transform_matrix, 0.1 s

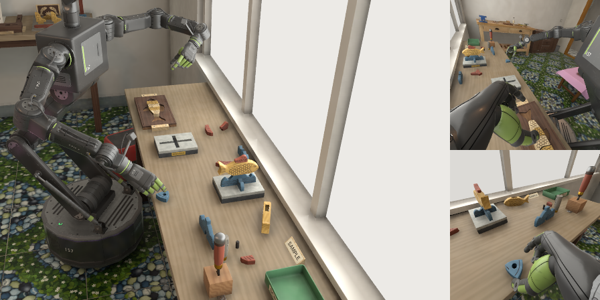R 555 -428 71, 22 54 -82, 92 -38 -1, 39, tips 15 10 125, 15 83 126, 6 44 74, -10 40 66, -21 39 59. L 366 257 250, -65 -28 -70, -39 92 -1, 43, tips 15 -7 124, 15 -87 125, 6 -43 74, -10 -40 66, -21 -39 59. Base. Camera 1111 -1694 1105, -20 82 -54, 96 26 4
right matrix: 0.316 0.923 0.218 0.555 0.752 -0.384 0.536 -0.428 0.578 -0.005 -0.816 0.071; gripper: 0.039; thumb: 0.015 0.010 0.125; index: 0.015 0.083 0.126; middle: 0.006 0.044 0.074; ring: -0.010 0.040 0.066; little: -0.021 0.039 0.059
left matrix: -0.654 -0.385 -0.651 0.366 -0.263 0.923 -0.283 0.257 0.709 -0.014 -0.705 0.250; gripper: 0.043; thumb: 0.015 -0.007 0.124; index: 0.015 -0.087 0.125; middle: 0.006 -0.043 0.074; ring: -0.010 -0.040 0.066; little: -0.021 -0.039 0.059
base: 0.000 0.000 0.000

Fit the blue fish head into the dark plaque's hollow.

right matrix: 0.315 0.924 0.217 0.556 0.753 -0.383 0.535 -0.428 0.577 -0.005 -0.816 0.070; gripper: 0.038; thumb: 0.015 0.011 0.124
left matrix: -0.654 -0.386 -0.651 0.366 -0.262 0.923 -0.283 0.257 0.709 -0.014 -0.705 0.250; ring: -0.010 -0.040 0.065
